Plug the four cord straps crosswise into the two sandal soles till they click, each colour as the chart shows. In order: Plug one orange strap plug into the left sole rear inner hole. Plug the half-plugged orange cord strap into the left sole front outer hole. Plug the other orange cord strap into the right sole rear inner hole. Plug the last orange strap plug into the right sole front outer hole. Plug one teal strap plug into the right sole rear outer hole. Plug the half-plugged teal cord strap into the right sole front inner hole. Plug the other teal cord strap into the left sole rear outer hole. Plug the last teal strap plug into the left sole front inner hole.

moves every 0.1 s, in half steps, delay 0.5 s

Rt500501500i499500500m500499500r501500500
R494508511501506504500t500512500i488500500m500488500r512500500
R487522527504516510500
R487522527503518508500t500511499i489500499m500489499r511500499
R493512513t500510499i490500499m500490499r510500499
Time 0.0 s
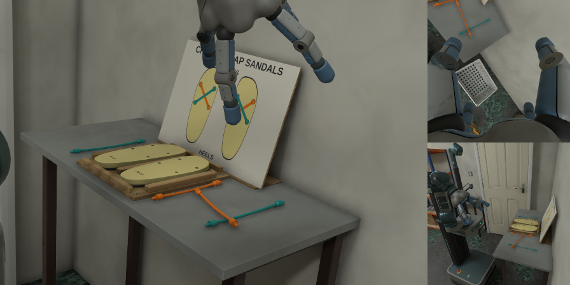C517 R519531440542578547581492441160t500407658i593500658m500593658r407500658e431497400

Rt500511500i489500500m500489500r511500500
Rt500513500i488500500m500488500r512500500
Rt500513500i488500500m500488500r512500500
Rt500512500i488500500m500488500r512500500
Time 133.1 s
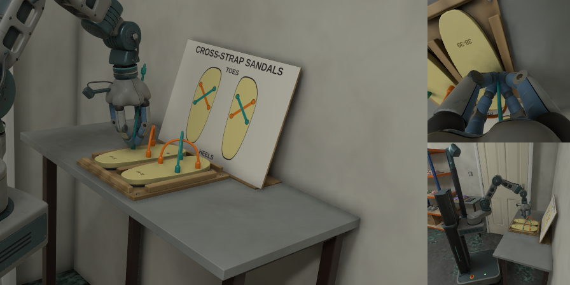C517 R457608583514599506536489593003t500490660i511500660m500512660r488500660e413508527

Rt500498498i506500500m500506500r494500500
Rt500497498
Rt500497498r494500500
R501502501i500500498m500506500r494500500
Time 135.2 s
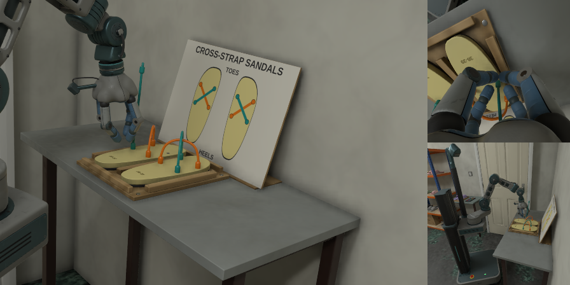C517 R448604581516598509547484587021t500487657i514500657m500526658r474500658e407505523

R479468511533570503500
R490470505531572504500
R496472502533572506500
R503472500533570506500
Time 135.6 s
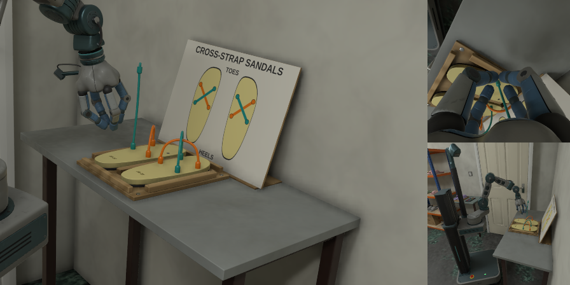C517 R441597584524595518582470549021t500487657i514500657m500526658r474500658e397502516

R508472494533570506500
R511472494534570507500
R511472494536568509500
R511470494536568506500
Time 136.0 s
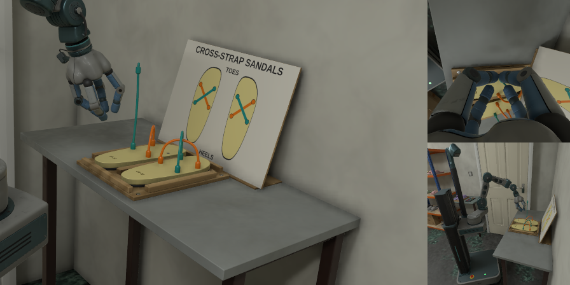C517 R437591586533591524594467495021t500487657i514500657m500526658r474500658e390501512

R511472494535568503500
R508474494537568499500
R507474495539568493500e469512507
R506472497539566487500
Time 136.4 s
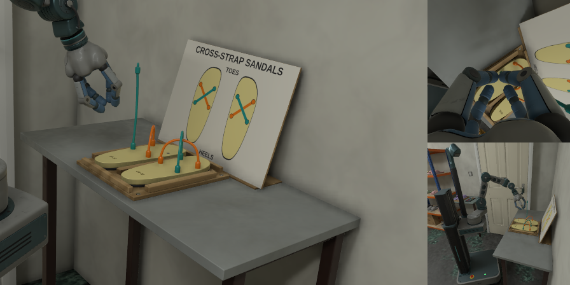C517 R439585585542587527579480442021t500487657i514500657m500526658r474500658e386500508

R504474496540564483500
R506474497543562480500
R504474496547558478500
R504476496549554477500
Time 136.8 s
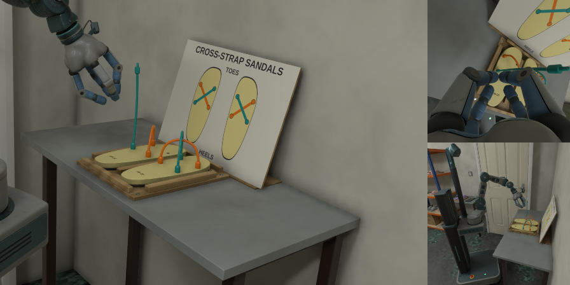C517 R442579584554580526541502409021t500487657i514500657m500527658r474500658e382500507

R504478496546548477500
R504484498537536480500
R503488500528522485500
R503494500515512492500
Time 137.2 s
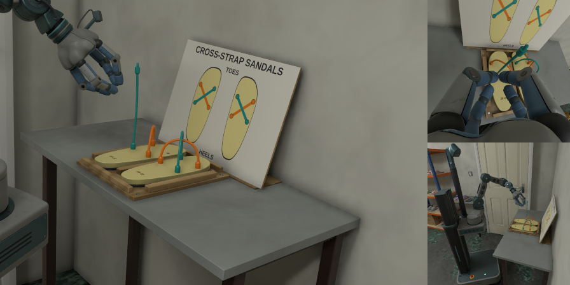C517 R443573583573566519499530404021t500487657i514500657m500527658r473500658e376504511

hold
hold
R501500499
hold
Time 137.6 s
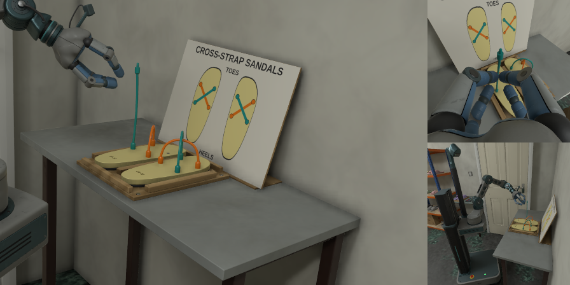C517 R444568582586549513478559422021t500487657i514500657m500527658r473500658e372509518

R510500501
R530500506
R544502508
R550502508500502500500
R551502507501504501500
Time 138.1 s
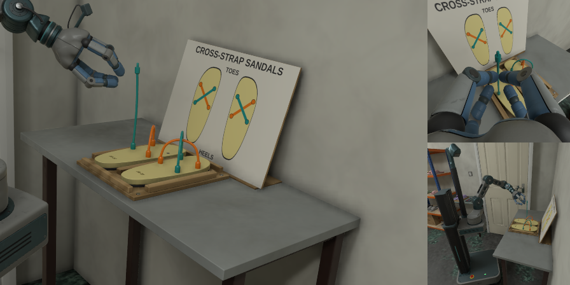C517 R445567582587547512477562425021t500487657i514500657m500527658r473500658e371510519

R557504506500506503500
R567512505500508503500
R574520506500508503500
R579530503500510503500
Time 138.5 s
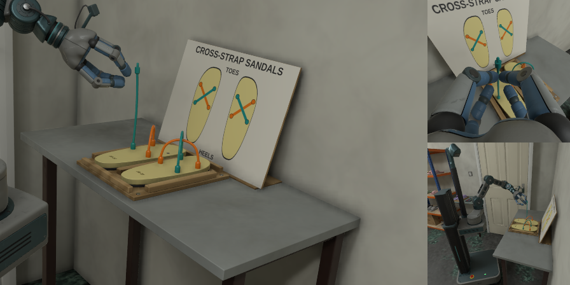C517 R450567583587547512477562425021t500487657i514500657m500527658r473500658e374510521

R578540498500512503500
R572552496500512506500
R565560492500512506500
R558566488502512504500
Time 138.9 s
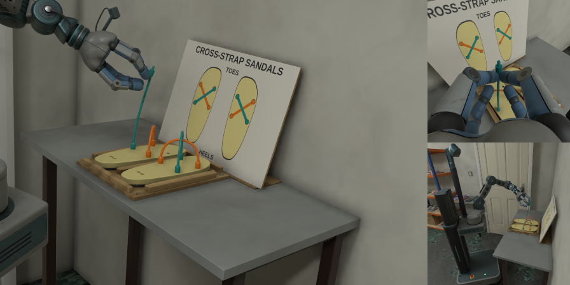C517 R462569584587548508472562426021t500487657i514500657m500527658r473500658e381512525

R545572487500512503500e531550529
R532572486500510503500e519558521
R518562489500508503500e509554511
R510542493500506503500e506538508
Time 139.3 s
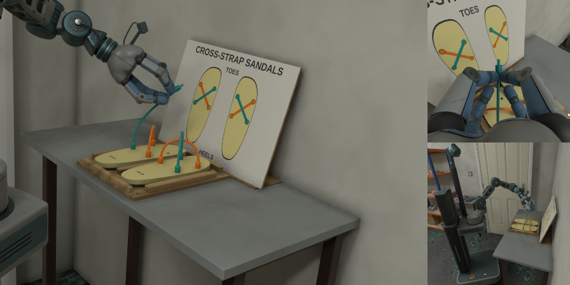C517 R478577584586551500464561429021t500486657i514500657m500527658r473500658e391516533

R504518496
hold
hold
R500500500
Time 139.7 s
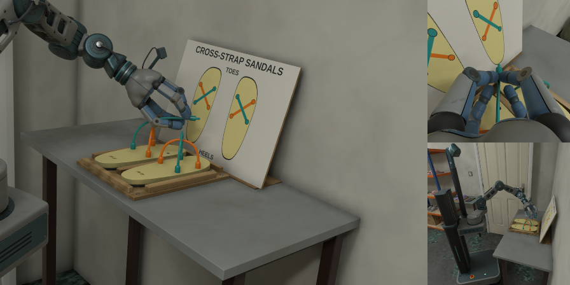C517 R488592581584553493456560432021t500486657i514500657m500527658r473500658e399526539

hold
Re494516495
Re488532489
Re487540488
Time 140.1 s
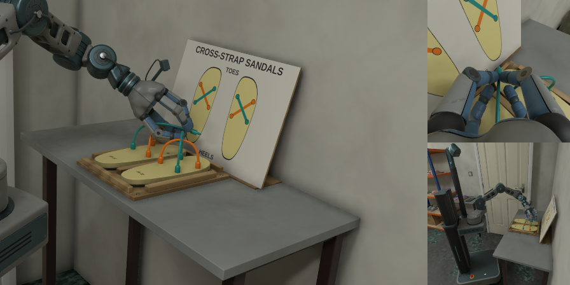C517 R489597580583554490454559434021t500486657i514500657m500527658r473500658e400531541

Re488546489
Re490550490
Re491546492
R500500500501500499500
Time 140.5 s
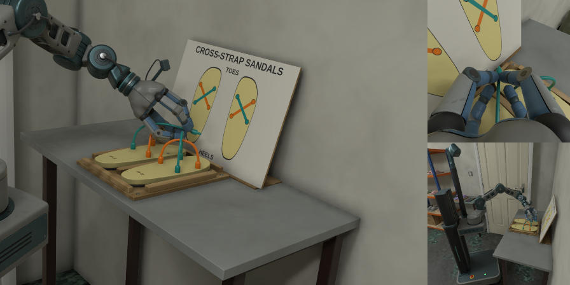C517 R489597580583555491454559434021t500486657i514500657m500527658r473500658e399532540

Re494550497
hold
hold
hold
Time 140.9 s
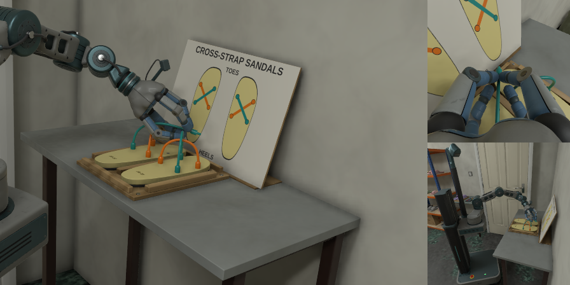C517 R489597580583555490454559434021t500486657i514500657m500527658r473500658e397541538

hold
R500498500499500501500t500502500i498500500m500494500r506500500
Re495568493
R500500500500500503500r506500500
R497500500499498504500i498500500m500494500r506500500
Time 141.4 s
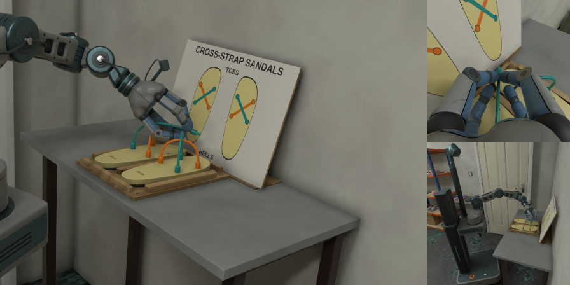C517 R489597580583554491454559434021t500486657i514500657m500527658r473500658e396545537

R497500500499498504500m500494500r506500500
R499500501500498506500m500494500r506500500
R500502500499498507500m500494500r506500500
R499500499497498509500t500502499i497500499m500498499r502500499
R494500500496496516500t500510495i485500492m500487493r513500493
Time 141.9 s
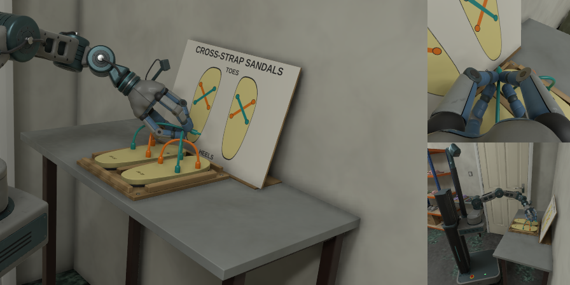C517 R489597580583555490453559434015t500487658i513500658m500521658r479500658e396544537

R492500500495494526500t500517491i476500485m500479486r521500486
R492500500493490534500t500515492i477500487m500482489r519500489e517544499
R490500502492488539500t500513493i480500489m500486492r515500491e525596515
R486504501494486541500t500512494i482500490m500488493r513500492
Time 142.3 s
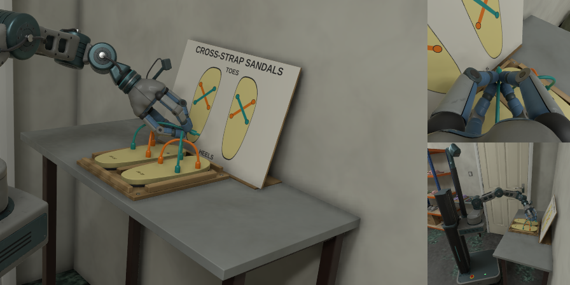C517 R489597580581558491452556433009t500487658i513500658m500515658r485500658e397543537

R489504500494486541500t500511495i483500491m500489494r512500494
R491500497496486540500t500510495i484500492m500490494r511500494
R492502500497486541500i485500492m500491495r510500494
R493504499499488543500t500509496i486500493m500492496r509500495
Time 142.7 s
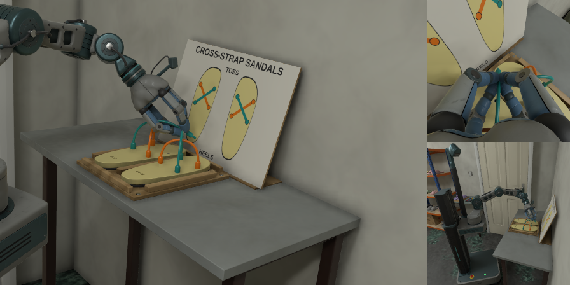C517 R487597580571570492447545428004t500488657i511500658m500511656r489500656e399543536

R496504496500488544500i487500493m500493496r508500495
R496502496502488542500t500508496i488500494r507500496
R494502497503486541500m500494496
R494504497504486542500i489500495m500494497r506500497
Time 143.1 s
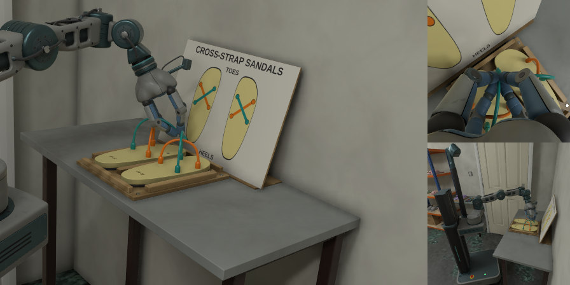C517 R484599580548587495444526421004t500488658i512500658m500511656r489500656e407547538

R494504497504488542500t500507497
R496502499504490537500
R496502499504492528500m500494497
R499502499503494517500i490500495r506500497
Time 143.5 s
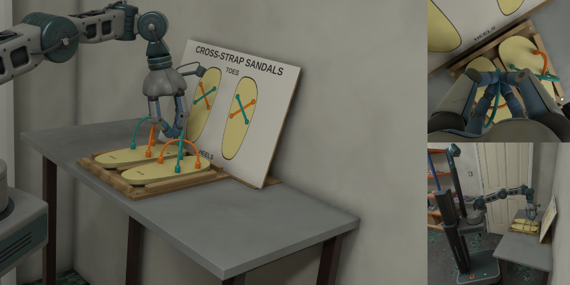C517 R482600580521598497447509416004t500488658i512500658m500511656r488500656e418543539

Rm500495498r505500497
R500500500501500501500t500506497i491500496m500496498
Rr504500498
Ri492500496m500497498
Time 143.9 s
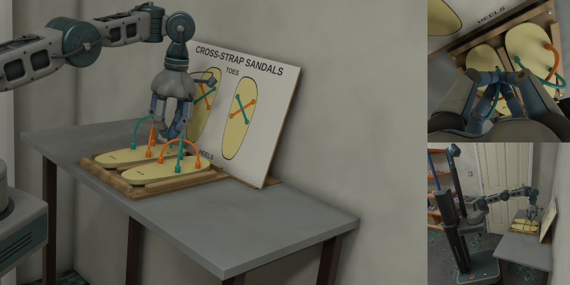C517 R480600580493600500454497411005t500488658i512500658m500512656r488500657e429545539

hold
R500506500r504500498
R503516500
R503520500
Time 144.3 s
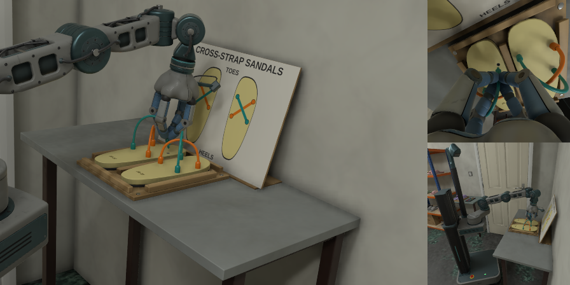C517 R479600579486599501456495410005t500488658i512500658m500512656r488500657e433547540

R501516501
R497510500
R496508499
Rm500496498
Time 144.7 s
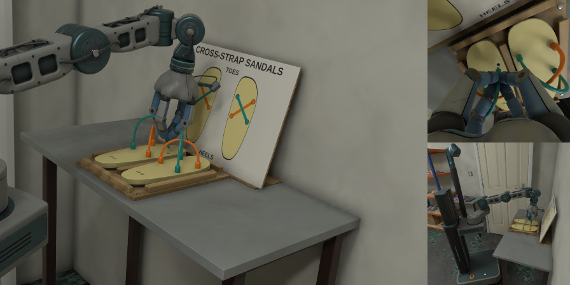C517 R479601579486599502456495410005t500488658i512500658m500512656r488500657e433548540

hold
Rr505500498
hold
hold
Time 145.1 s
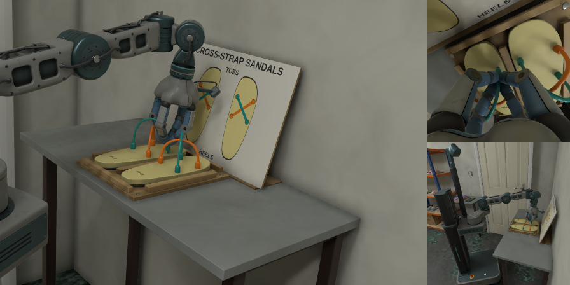C517 R479604580486599502456495410005t500488658i512500658m500512656r488500657e433551540

R506508505500500503500t500512494i483500491m500488494r513500493
R510512510500500506500t500519488i472500481m500477485r524500484
R512514508500500506500t500525483i463500472m500469477r532500476
R504516504t500525483m500469477r532500476
R499518501
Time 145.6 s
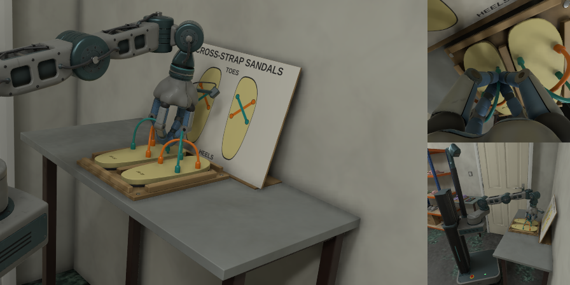C517 R479605579486599502456495410005t500488658i512500658m500512656r488500657e433551540

R499522501
R500524500t500523486i467500477m500473481r528500480e503516506
R500528500t500519488i472500481m500478485r523500484e503512508
R500526500t500515492i477500487m500483490r518500489
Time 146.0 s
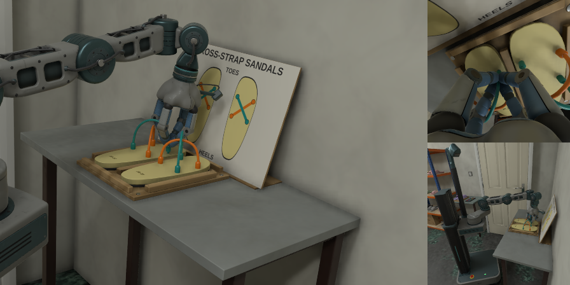C517 R481606581484599502456494410003t500488658i511500658m500511656r489500656e436553541

R500528500t500503499i495500498m500499500r502500499
R500528500t500505497i492500495m500496498r505500497
R500526500
R500514500i491500496
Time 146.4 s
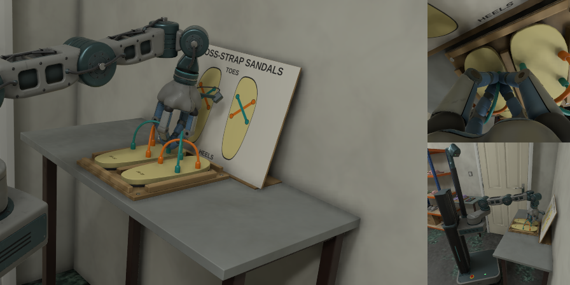C517 R481608581484599502456495410003t500488658i511500658m500510655r489500656e436554542

R500502500
R500502500
Rt500506498r506500497
Rt500507497i490500495m500494497r508500496
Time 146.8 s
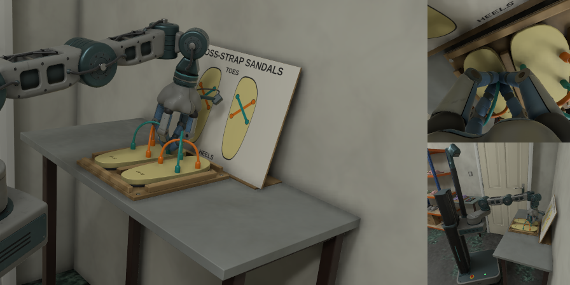C517 R481608581484599503456495410004t500488657i511500657m500511656r488500656e437555542

Rt500508497i488500495m500493497r509500496
Rt500509496i487500493m500491495r510500495
Ri486500493m500490495r511500495
Rt500510495i485500492m500489494r512500493
